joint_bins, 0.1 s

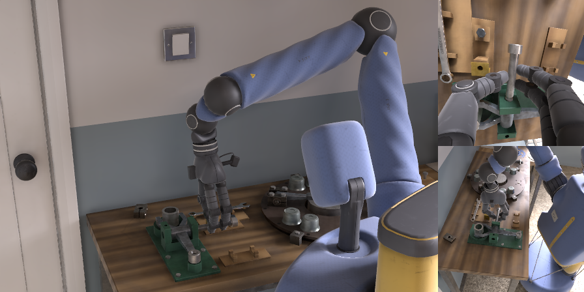R joints 148 30 -116 125 -63 52 27, 501 -80 55, -16 2 -99, -92 36 16, 10, tips 0 -15 176, 15 18 177, -15 16 178. Torso joints 315. Camera -588 951 877, 67 -64 -38, -70 -72 -1

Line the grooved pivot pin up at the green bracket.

127 126 129 127 128 128 129 0 128 128 128 128 128 128 128 128 128 128
